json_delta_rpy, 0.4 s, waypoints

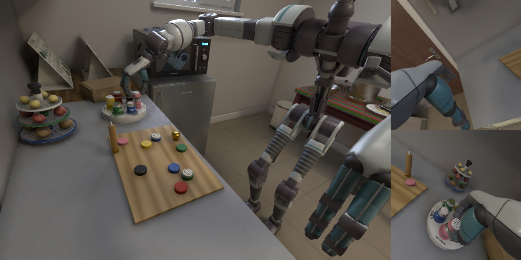R 673 -564 937, 0 0 -100, 99 -16 0, 37, tips 21 30 153, 30 88 155, 6 87 154. L 721 318 1079, 0 0 -100, -100 0 0, 119, tips 22 14 152, 30 -130 154, 6 -130 154. Base. Camera 1030 312 1311, -56 -63 -53, -78 61 10

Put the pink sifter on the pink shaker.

{"right": {"position": {"x": 0.1, "y": 0.5, "z": -0.9}, "rotation": {"roll": -0.1, "pitch": 0.0, "yaw": 0.1}, "grip": 0.29, "thumb": {"thumb_x": 0.1, "thumb_y": 1.3, "thumb_z": -0.3}, "index": {"index_x": -0.1, "index_y": -1.6, "index_z": -0.2}, "middle": {"middle_x": 0.0, "middle_y": 0.6, "middle_z": 0.0}}, "left": {"position": {"x": 0.0, "y": 0.2, "z": -0.1}}, "base": {"forward": 0.2, "left": -0.6, "turn_left": 0.0}}
